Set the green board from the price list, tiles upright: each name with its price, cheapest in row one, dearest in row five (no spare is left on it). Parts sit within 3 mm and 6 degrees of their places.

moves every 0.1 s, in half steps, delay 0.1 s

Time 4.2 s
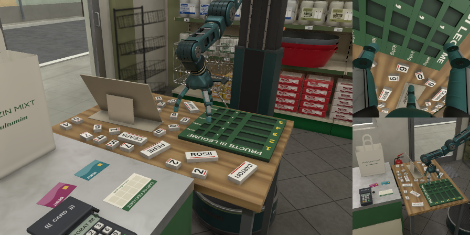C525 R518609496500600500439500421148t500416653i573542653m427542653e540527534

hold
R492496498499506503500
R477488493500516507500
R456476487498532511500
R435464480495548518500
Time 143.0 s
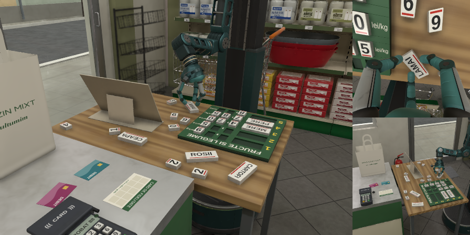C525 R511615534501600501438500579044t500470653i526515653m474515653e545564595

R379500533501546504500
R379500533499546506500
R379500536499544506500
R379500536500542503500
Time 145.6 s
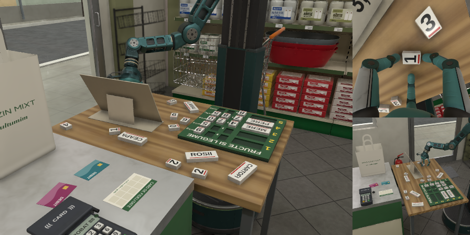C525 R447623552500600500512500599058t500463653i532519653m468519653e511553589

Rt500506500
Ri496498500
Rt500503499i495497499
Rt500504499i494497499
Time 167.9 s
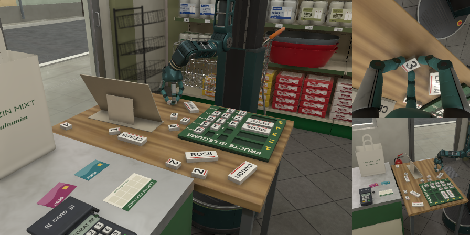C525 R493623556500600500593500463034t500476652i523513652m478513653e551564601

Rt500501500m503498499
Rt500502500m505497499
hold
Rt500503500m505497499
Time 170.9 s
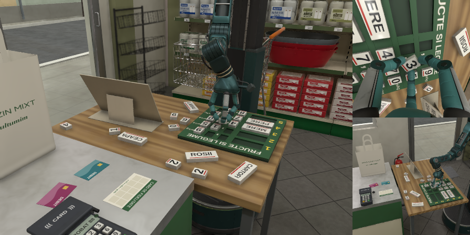C525 R541612484493598482407487465032t500476652i523513653m480512653e542548554

R514510485521544488500
R507512495510526493500
R502512499503510498500
R497510500500502500500
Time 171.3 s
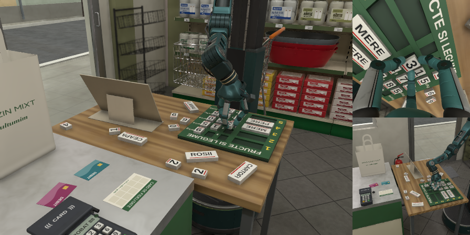C525 R545615481500600500400500497032t500476652i523513653m480512653e540540543

R499506498
hold
hold
hold
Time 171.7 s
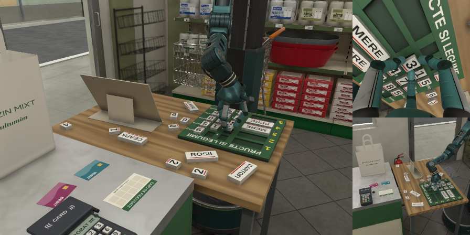C525 R545616481500600500400500498032t500476652i523513653m480512653e540539542

hold
R500508503500504500500
R501516504500506500500
R501518504
R500514500
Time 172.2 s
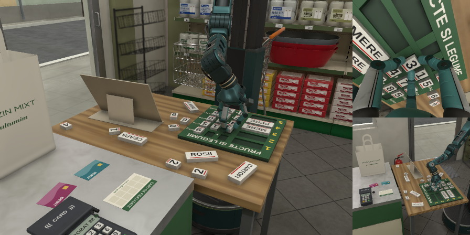C525 R545619481500600500400500501032t500476652i523513653m480512653e540539543

R499510498
hold
R500502500t500501500m500500499
Ri498499500
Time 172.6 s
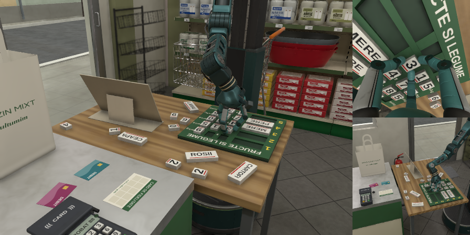C525 R545620481500600500400500501032t500476653i523513653m480512653e540538542

Rt500501500
hold
Rm501500500
Ri499500500
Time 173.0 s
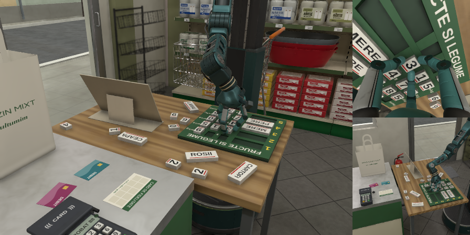C525 R545620481500600500400500501033t500476653i522513653m479512652e540538542

Rt500499500i501500500m499500500
Ri502501500m499501500
Rt500497500i503502500m498501500
Rt500497500i503502500m497502500
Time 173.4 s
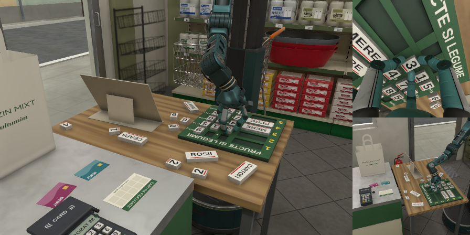C525 R545620481500600500400500501034t500475653i523513653m478513652e540538542

Rt500492500i506503500m494503500
Rt500492500i506503500m493504500
Rt500493500i506503500
Rt500496500m496503500
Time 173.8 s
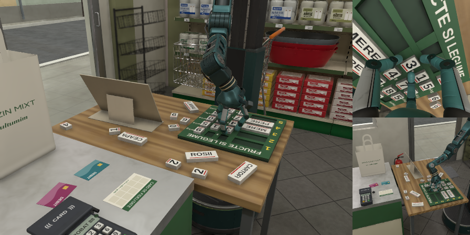C525 R545620481500600500400500501047t500468652i528516652m473516652e540538542

Rt500499500i501500500m499501501
Rt500504499i495497499m503498499
R500498500t500509498i490494497m509495498
R497486500t500512496i486492495m514492495
R493472497500502500500t500509497m511494496
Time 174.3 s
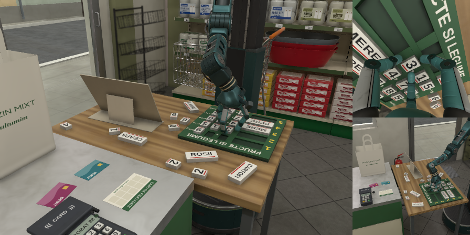C525 R545620481500600500400500501042t500470651i525514651m475514651e540538542

R472468498502506499500t500494502i507504503m493504503
R446470499502512499500
R418474498500520500500
R402480503497526500500
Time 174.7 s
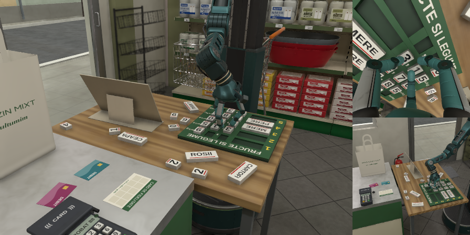C525 R540614481500600500400500505039t500471651i524514651m477514652e537539544

R400484504496526501500
R412486503497524502500
R435488501497518502500
R460492501498512501500
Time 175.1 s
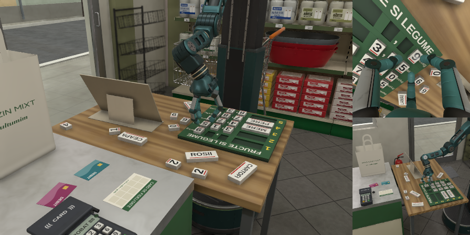C525 R519610481500600498403500523046t500469652i527516652m473516653e528539546

R481496501
hold
hold
hold
R500500500 B503500500
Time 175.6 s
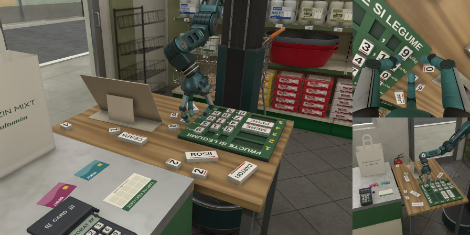C525 R514609482499600497404500529046t500468652i527516652m473516653e525538546

B511500500
B523500500
B536500500
B547500500
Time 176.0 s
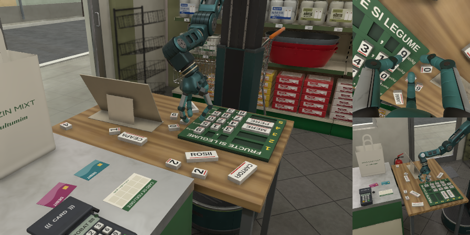C525 R511608479499600497404500528046t500468652i527516652m473516653e522538543

B555500499
B561500499
B564500499
B565500500
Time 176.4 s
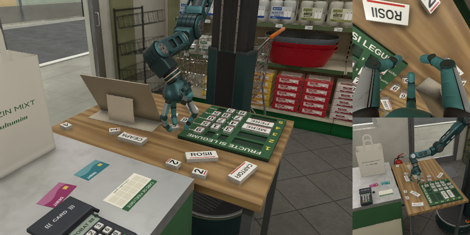C525 R496609461499600497404500528046t500468652i527516652m473516653e508538526

B564500500
B561500500
B554500500
B545500500
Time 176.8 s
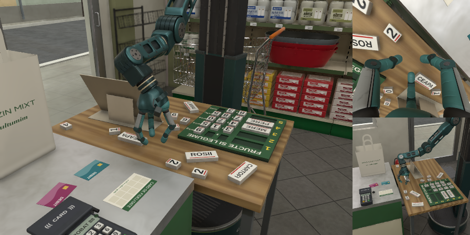C525 R478609440499600497404500528046t500468652i527516652m473516653e490538505

B535500500
B523500500
B511500500
hold
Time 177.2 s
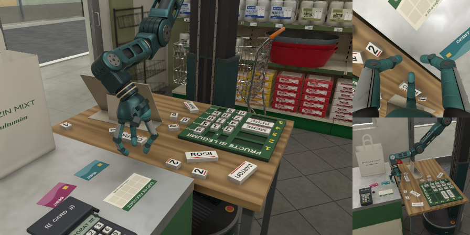C525 R468610427500600498404500529046t500468652i527516652m473516653e480538493

hold
hold
hold
hold
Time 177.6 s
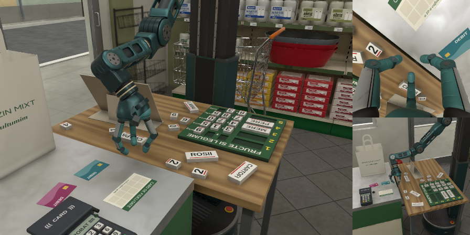C525 R468609428499600497404500529046t500468652i527516652m473516653e480538492

hold
hold
hold
R486500515500504500500t500498500i502501500m498501500
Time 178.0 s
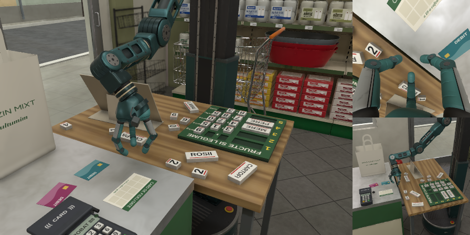C525 R468609427499600497404500529046t500468652i527516652m473516653e480538492

R466502528502508499500t500494500i505503500m495503500
R440504550502516499500
R419502566502522499500
R410502577500526500500
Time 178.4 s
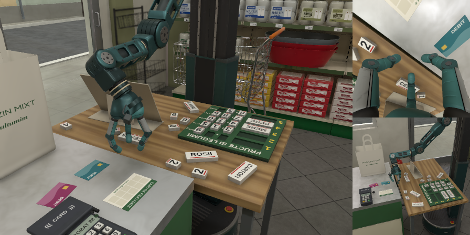C525 R461610433500600498406500534055t500464652i531518653m469518653e477541497

R406500583500528500500
R409502586498530501500
R410504585500532503500
R411508586501534502500
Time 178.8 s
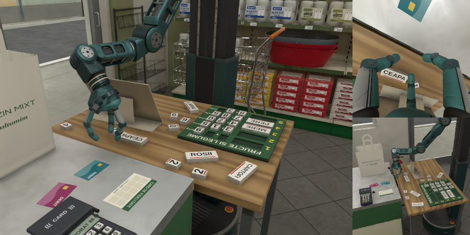C525 R441610451500600497415501553058t500463652i532519653m468519653e471547510

R410508587501534502500
R411508586501534502500
R411510586503534500500
R411510586502534499500
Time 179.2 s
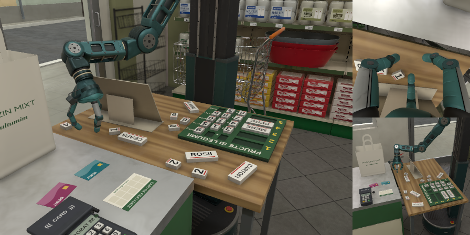C525 R422611469498600498431501572058t500463652i532519653m468519653e466549520

R413508585502534499500
R418508584503534500500
R425508577503532500500
R444512556502524499500
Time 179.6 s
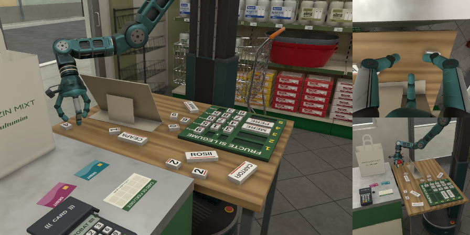C525 R404613488499600499452500588058t500463652i532519653m468519653e456545528

R465514534502514499500
R486512515500506500500
R497508502
hold
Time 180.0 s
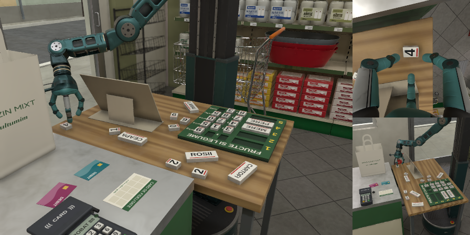C525 R395616496500600500463500593058t500463652i532519653m468519653e450540531

hold
R500500500
hold
R500502500
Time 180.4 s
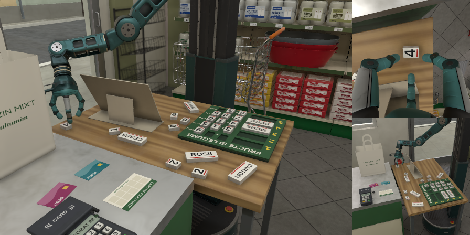C525 R395617496500600500463500593058t500463652i532519653m468519653e450540531

R499512496
R496524491502498499500
R495524493
R498520497
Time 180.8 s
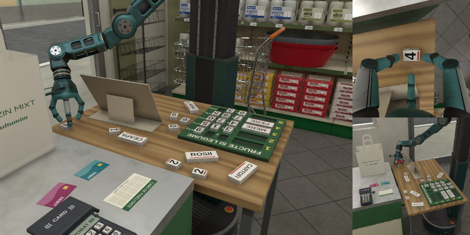C525 R395620495500600500462500593058t500463652i532519653m468519653e447538530

R500514500
R500508500
hold
hold
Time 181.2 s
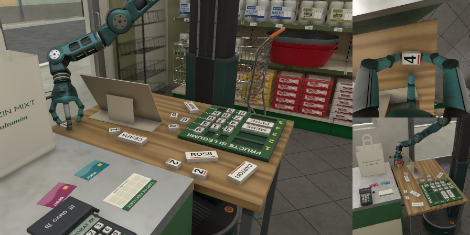C525 R395623495500600500462500593058t500463652i532519653m468519653e443533528

hold
Rt500506500i496498500m503498499
hold
Rt500506500i496498500m503498500
Rt500504500i496497500
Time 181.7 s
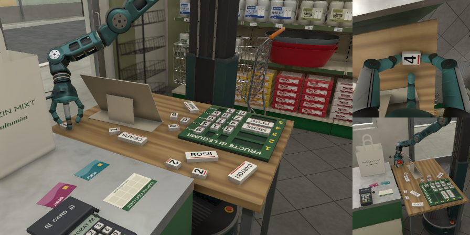C525 R395623495500600500462500593050t500468652i529517652m470517652e443532528

hold
Rt500503500i495497500
Rt500503500
Rt500504500i494497499
Rt500505499i493496498
Rt500506499
Rt500506498
hold
R500498500
R500484500501498502500
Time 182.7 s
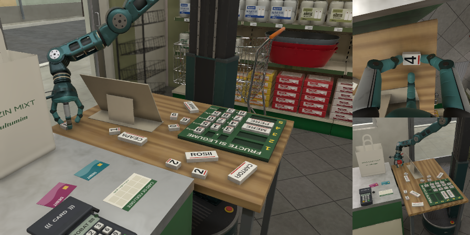C525 R395623495500600500462500593046t500471653i527516653m471517653e443533528

R502468496500492503500
R511462488500470510500
R517464476500444517500
R526470464502428523500
